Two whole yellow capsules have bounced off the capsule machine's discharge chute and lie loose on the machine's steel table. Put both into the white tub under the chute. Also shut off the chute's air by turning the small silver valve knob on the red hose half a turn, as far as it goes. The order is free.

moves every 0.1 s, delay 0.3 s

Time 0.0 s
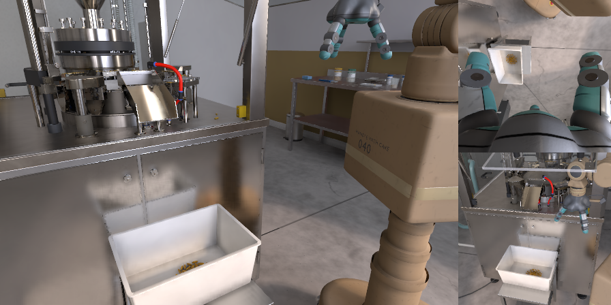C520 R569500427500600500508500400133t500420620i570540620m430540620e658397455

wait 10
R500501500
R500504500e500505500
R500509500e501510500
R500513500e501515500
R500517500e501518500
R500522500e499520500
R500525500e497520499
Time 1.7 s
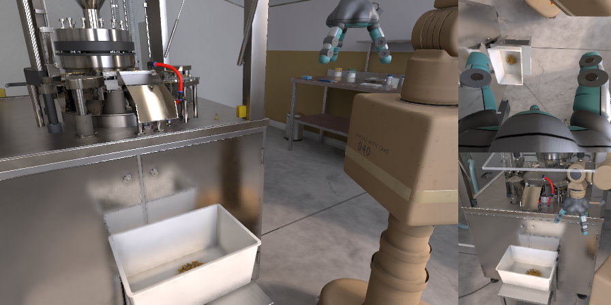C520 R569503427500600500508500400133t500420620i570540620m430540620e658399455

R500524500e497520499
R500522500e499520500
R500521500e500520500
R500519500e501521500
R500520500e502521501
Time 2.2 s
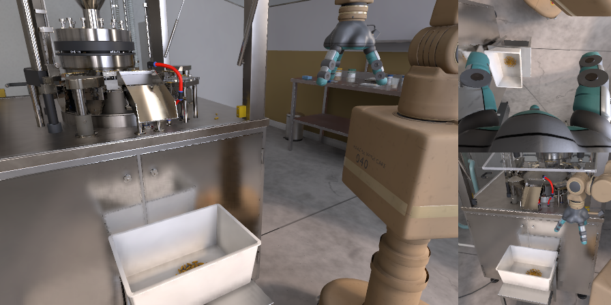C520 R569515427500600500508500400133t500420620i570540620m430540620e657410455

R501521501e500521500
R501520501e501521500
R500520500e500521500
R500520500e500521500
R500521500e499521500
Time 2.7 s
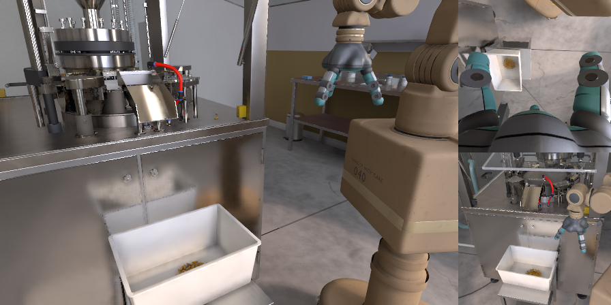C520 R569526427500600500508500400133t500420620i570540620m430540620e657421455

R500520500e500521500
R500521500e499521500
R500520500e501521500
R500520500e500521500
R500521500e500521500
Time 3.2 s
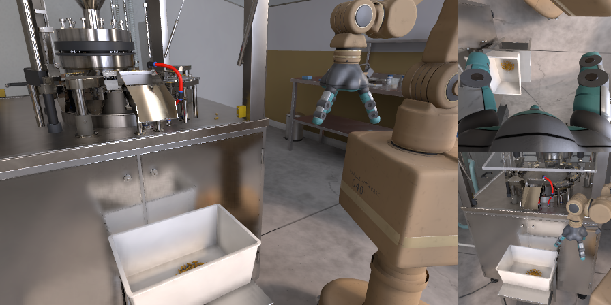C520 R569538427500600500508500400133t500420620i570540620m430540620e657432455

R500521500e500521500
R500520500e501521500
R500520500e501521500
R500521500e500521500
R500521500e500521500
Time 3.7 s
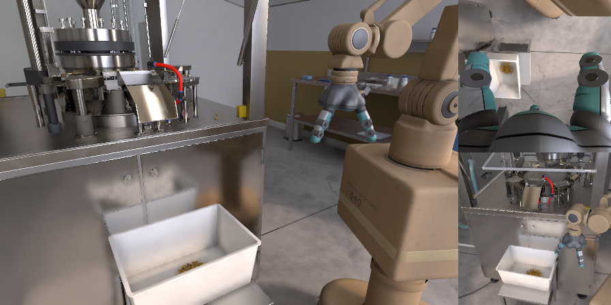C520 R569549427500600500508500400133t500420620i570540620m430540620e657443455

R501520500e501521500
R501519500e502521500
R500518500e502521501
R499514500e505522501
R500509500e504516501
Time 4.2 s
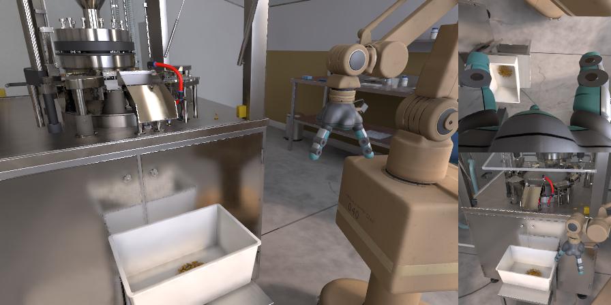C520 R569560427500600500508500400133t500420620i570540620m430540620e657455455

R501505501e502507500
R500502501
hold
hold
R499500500
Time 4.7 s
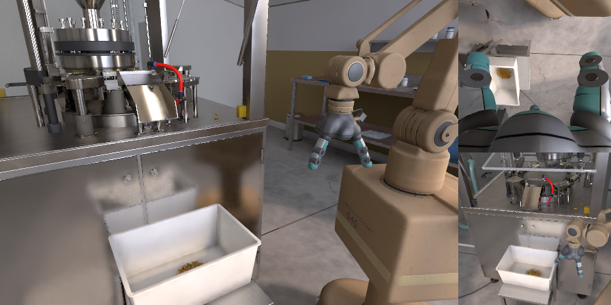C520 R569565427500600500508500400133t500420620i570540620m430540620e659463456

R492499505503498500500t500504500i497498500m503498500
R483498510505496501500t500507500i494496500m506496500
R475496515508495502500t500510500i491495500m509495500
R470494520510493503500t500511499i491495499m509495499
R465492524512492504500t500511499i491495499m509495499
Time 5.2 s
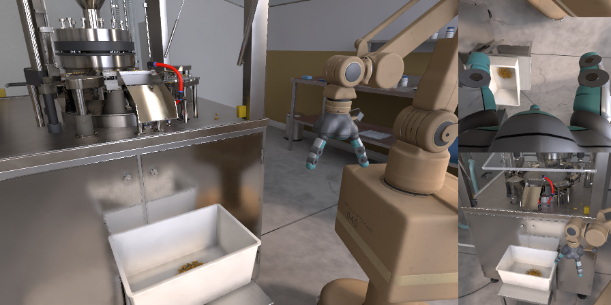C520 R566565429500600503510503401133t500422620i568539620m432539620e657463455

R461490528513491505500t500511499i491495499m509495499
R460488531514489506500t500511500i491495500m509495500
R461486532515489506500t500511500i490494500m510494500
R462485532515489507500t500512500i489494500m511494500
R462485532514489507500t500512499i490494500m510494500
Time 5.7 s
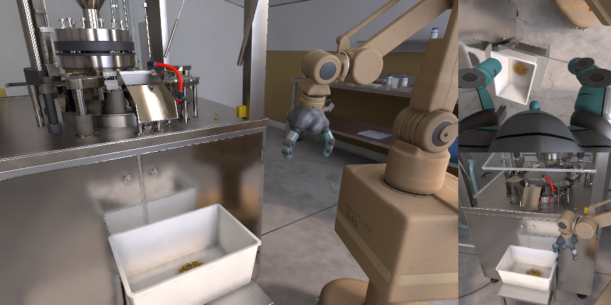C520 R551562439493598519521520404107t500436619i556532620m444532620e646461451

R463485533514489508500t500512496i490494497m510494497
R463485533514489508500t500512493i490494494m510494494
R464484533514489508500t500507496i490494493m510494493
R464484533514489508500t500506496i495497496m505497496
R464484533514489508500t500505497i495497496m505497496
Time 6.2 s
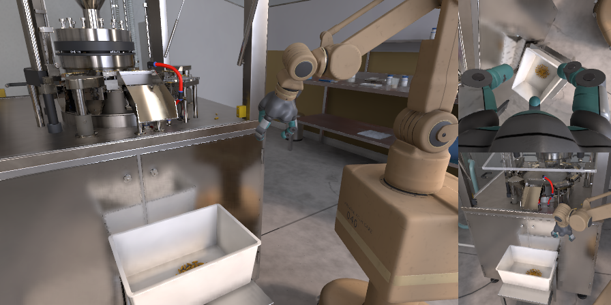C520 R528554459474587542537549421071t500455617i540523618m460523618e638461449

R464484532514489508500t500503499i497498500m503498500
R464484532514489508500t500506497i491495496m508495496
R465484533514489509500t500501498i498499498m502499498
R465483534514488509500t500503498i496498497m504498497
R465483533514488508500t500499499i502501499m498501499
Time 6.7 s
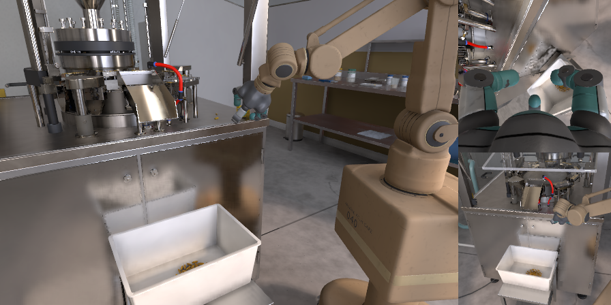C520 R509545476455571554543571443052t500464612i532518613m468518613e630462449

R465484532514489508500t500499500i502501500m498501500
R466485532513490508500
R469486529512490507500
R474487525510491506500
R479489520509493506500
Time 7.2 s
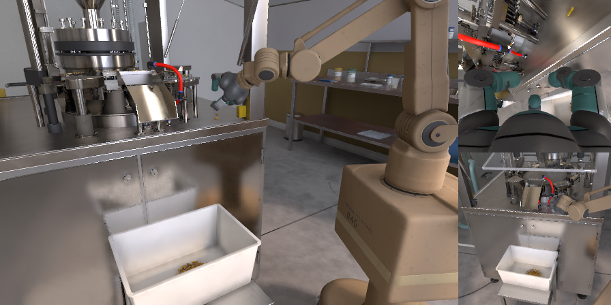C520 R490537494435549557541587472048t500466610i529517610m470517610e621463452

R484492515507495505500
R491496508
R497498503501498501500
hold
hold
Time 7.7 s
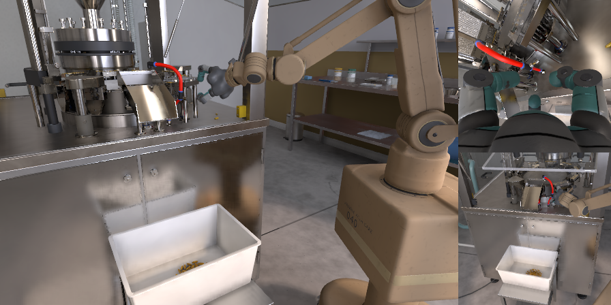C520 R478531505424534555535593491049t500465610i530517610m470518610e612466455

hold
R499503504503502504500t500503499i497498499m503498499
R496508508507504508500t500507499i494497499m506497499
R491514507510505511500t500510500i491495500m509495500
R489518504512505512500t500506500i496497500m505497500
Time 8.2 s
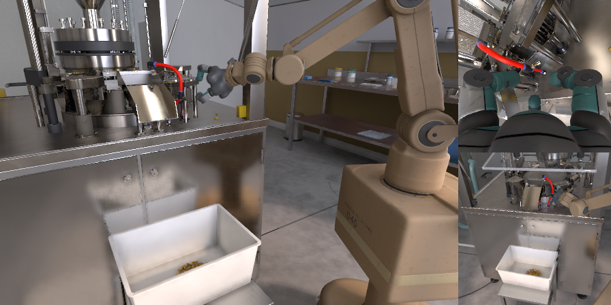C520 R477531505423533554534594492049t500465610i530517610m470518610e612466456

R487518503513506512500t500503498i495497497m505497497
R485516505513507512500t500501500i499499500m501499500
R485513506513508511500t500504500i496498500m504498500
R485510507513508511500t500503499i497498498m504498498
R486507508513508512500t500508494i490494492m510494492
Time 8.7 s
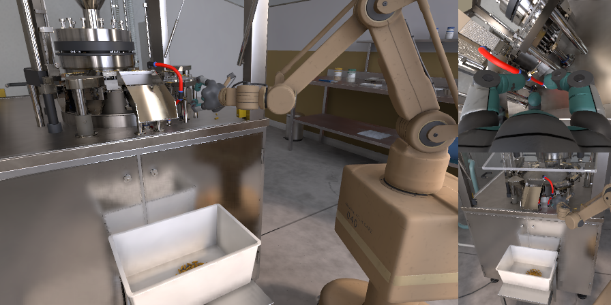C520 R472539509425505566514599509032t500474609i523513609m477513609e596473458

R487506509513508512500t500502500i498499500m501499500
R488503509513508511500t500501499i498499499m502499499
R490501509512509511500t500503499i496497498m505497498
R491499509511508511500t500498502i501501502m499501502
R493498508510507509500t500501500i498499499m502499499
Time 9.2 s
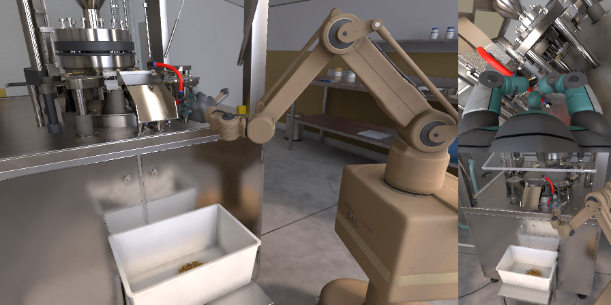C520 R464544513437473573496595532019t500479607i517510606m483510606e575490460

R496498506507505506500t500497503i504502504m496502504
R499498503504503504500
hold
R500499500
hold
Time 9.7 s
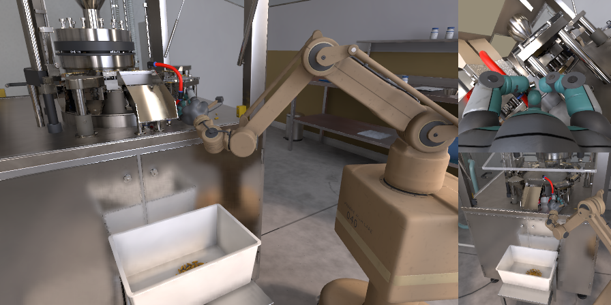C520 R461543516452453574488587548018t500479608i516509607m484509607e564504463

Rm498501501
hold
hold
R499500500m498501501
R498501501m498501501
Rm497502501
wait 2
Rt500502500i498499500m500500501
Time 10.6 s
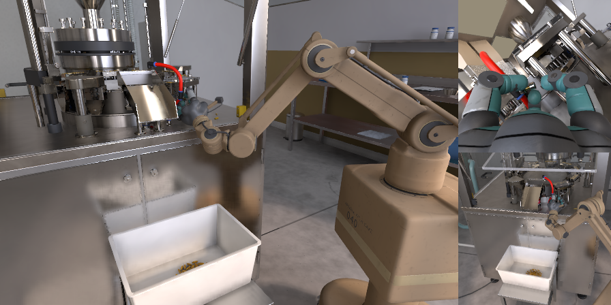C520 R461543517453451573487586549023t500477609i519511610m482511609e563505463

Rt500505500i495497502m504497503
hold
Rt500502500i494497501m506497502
R500499500t500499500m505497500
Ri496498499
Ri497498499m503498499
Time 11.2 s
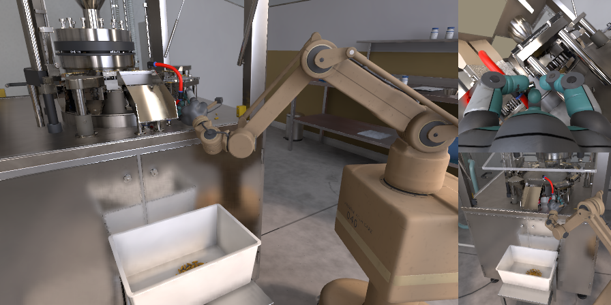C520 R460543517453451573487586549018t500480610i516509612m483510612e563505463

Ri497498498m504498498
Ri497498498m504498498
Ri497498498m500500499
Ri497498498
Rt500503498i497498498m504498496
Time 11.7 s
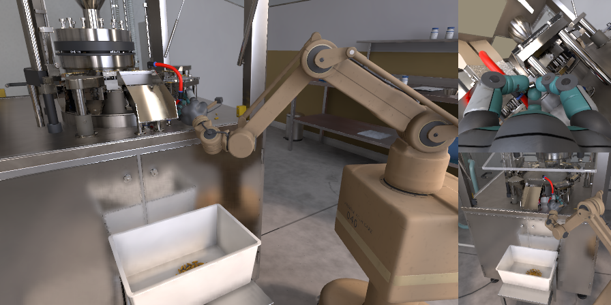C520 R460543517453451573487586549011t500480610i511507611m488507612e563505463

Rt500507494i492496491m511494489
Rt500511490i488493484m515491483
R500499499499500499500t500509492i488493485
R501499499495497495500t500509493i488493485m514492484
R501499499491493491500
R501498500488491489500
R501498500487491488500
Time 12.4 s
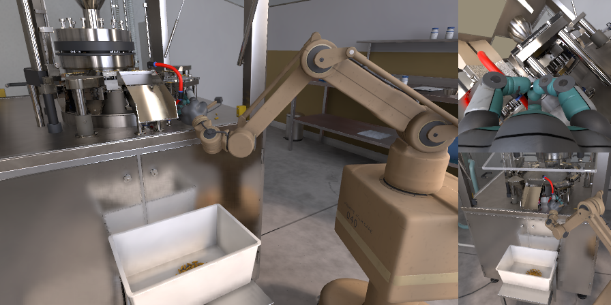C520 R460543517453451574487586549005t500482607i508505608m491505609e563505463

R501498500487491488500
R500498500487492488500
R500498500487492488500
R500498501486492488500
R500498501486492489500
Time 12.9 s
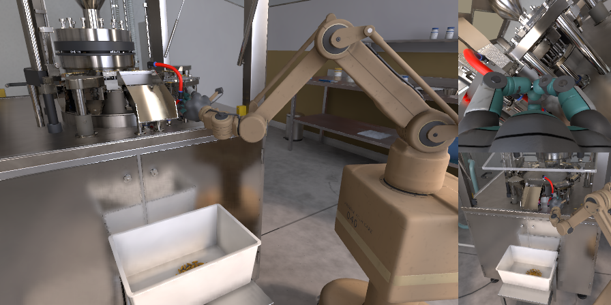C520 R460543517437475573498595531004t500483607i508505608m491505609e573491462

R500498501486493489500
R500498501486493488500
R500497501487494487500
R499497502487495486500
R499497502488495486500t500507494m514492482
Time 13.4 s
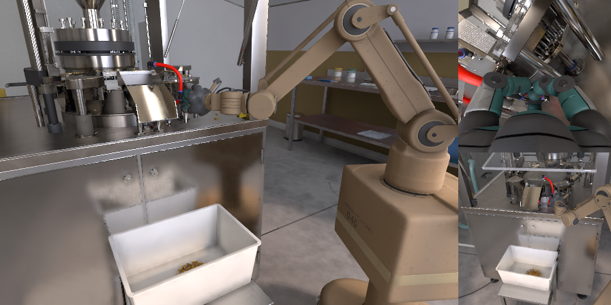C520 R460543517424510564518598506004t500483607i508504608m491505610e586480462

R499498502488495485500
R499498502489495484500
R498497501489495484500
R498497501490496485500
R498498501494498490500
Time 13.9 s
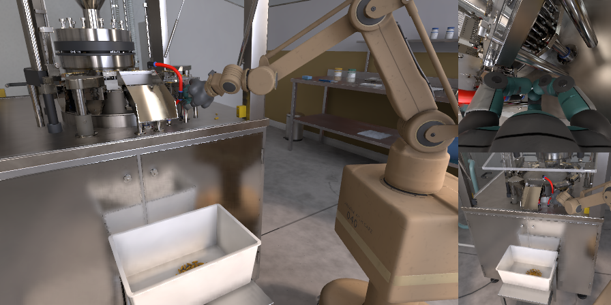C520 R461543517425543550542590487004t500484606i507504608m490506610e594475463

hold
hold
R499497501t500505496i491495489m511493488
Rt500502498i497498496m504497496
R500497500500500501500t500499500i499500500m501500500
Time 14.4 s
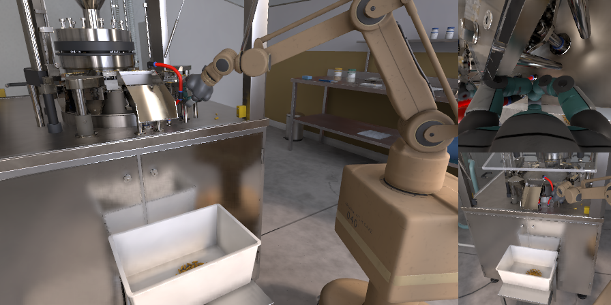C520 R461543517433563539561577479004t500484606i507504608m490506610e594475464

R500497500501501503500i501500500m501500500
R499499501505503508500t500498500m501500499
R498500501508505513500m501500499
R498501500510505515500t500497500i502501500m500500499
R498501500510505515500t500493501i506504503m494504497
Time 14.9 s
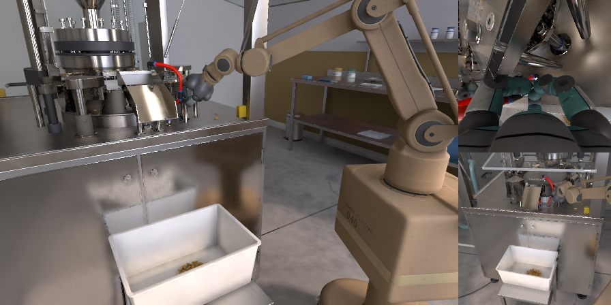C520 R461542517432562539559578480006t500483606i508505609m488507612e595474464

R498501501511505515500t500494502i512507502m492505497
R499501501512506514500t500495503i511506500m491505498
R500501499512506513500t500499502i507504499m495503500
R500501499512506513500i503502499m499501501
R500501500513506513500t500502501
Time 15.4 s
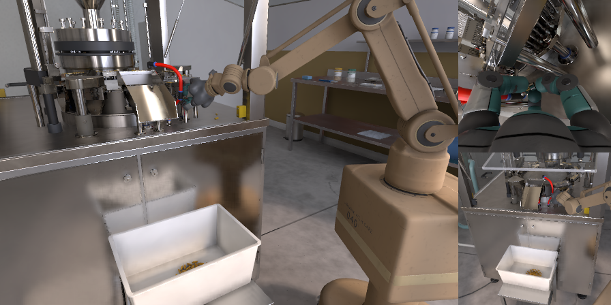C520 R461543517423535554536593491017t500477607i513508611m484509609e593475463

R500501500513507512500
R500500500513508511500
R500500500513508512500
R499500499514508512500
R499500499513508512500
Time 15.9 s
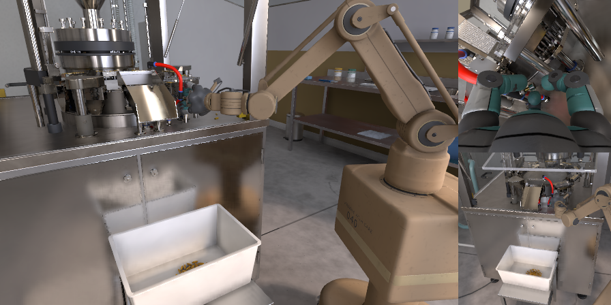C520 R461543517425503567513599510025t500477610i520511609m480512609e583482462

R500500500513509511500
R500501500513509511500
R499501500512509512500
R499501500511508511500
R500500500508506507500
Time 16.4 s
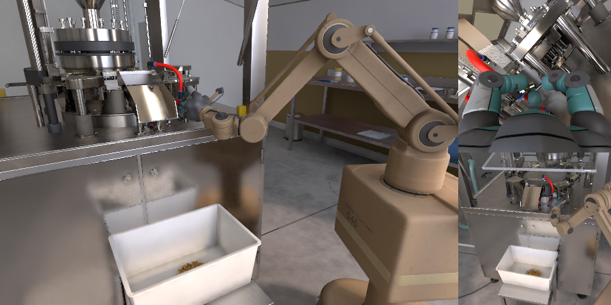C520 R461543517439471574496594533025t500478610i520511609m480511609e571494462

R500499501
Rm500500501
R500499501500500501500
hold
hold
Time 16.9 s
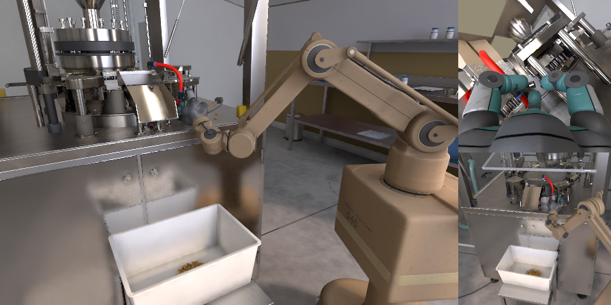C520 R460544517453451574487586549024t500478610i520511609m481511609e563505463

Rt500502500i499499500m501499501
Rt500505500i495497503m505497503
Rt500505500
R500499500t500505500i494497502m506497501
Rt500500499i494497499
Rt500499499m504498498
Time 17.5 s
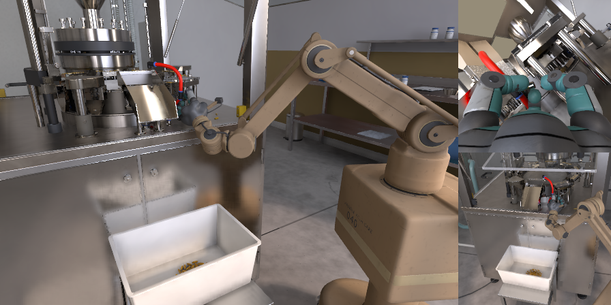C520 R460543517453451574487586549020t500480610i518510611m483510612e563505463

Ri496498498m504498498
Ri496498498m500500499
hold
Ri497498498m499500500
Ri497498498
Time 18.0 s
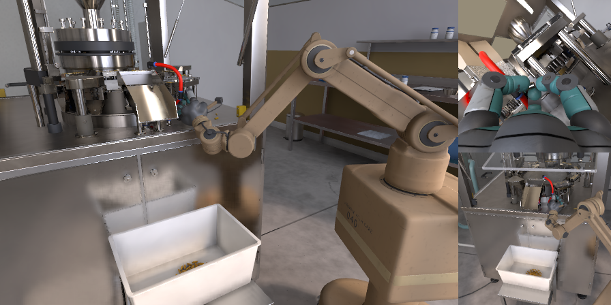C520 R460543517454451574486586549011t500480610i512507611m488507612e563505463

Ri499499499
Rt500504497i496498496m505497496
Rt500507495i492496492m509495492
R500499500499499499500t500509493i489494488m512493488
R500499500495496495500i490494488m510494489
R500499500491493491500t500506495i491495490m509495491
R500498500488492488500t500506495i491495489m509495491
R500498500487491488500t500507494i490494487m510494489
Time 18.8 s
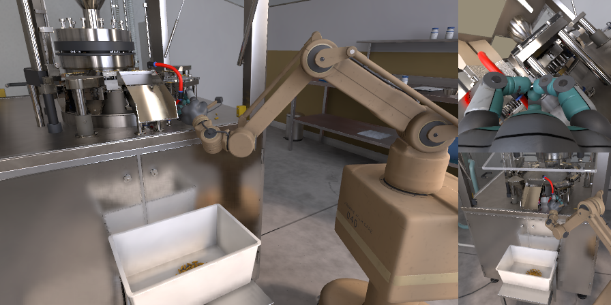C520 R460543517452453574487587548005t500483608i508505609m489506610e563505463

R500498500487491488500t500508493i488493485m512493486
R500498501487492488500i488493484
R500498501487492488500
R500498501486492489500
R500498501486493489500
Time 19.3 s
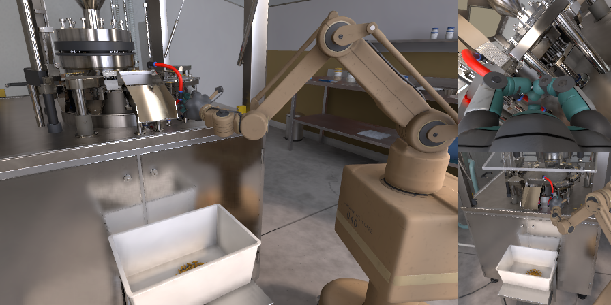C520 R460543517433481572501597526004t500483607i508504608m490506610e574491462

R500498500487493488500
R500498501487493487500
R499498501487494487500
R499498501487495487500
R499497501488495486500t500507496m513493485
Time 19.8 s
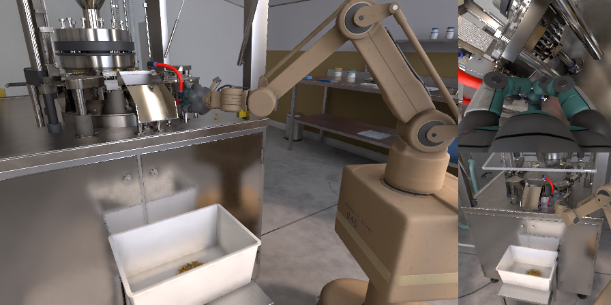C520 R460543517423513563520598504004t500484606i507504608m489506610e586480462

R499497501488495485500
R499497501488495484500
R498498501489495484500t500507494
R498498501491496485500
R498498501494498490500
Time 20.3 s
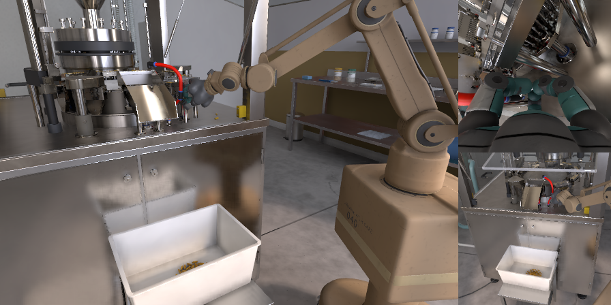C520 R461543517426546548545588486004t500484607i507504608m489506610e594475463

hold
hold
R499497500t500505496i491495489m511494489
Rt500502499i496498497m504498497
R500497500500501501500t500499500i500500499m501500500
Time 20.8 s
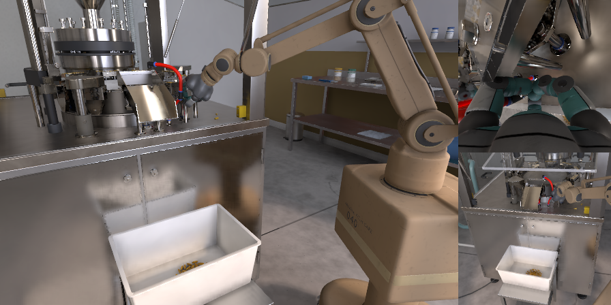C520 R461543517433563539560577479004t500485606i507504608m489506610e594475465

R499497500501501503500i500500499m500500499
R499499500505503507500i500500499m501500499
R499500500508505512500t500498500m501499499
R499501500510505515500t500496500i501501500m500500499
R499501501510505515500t500493501i505503503m493504498
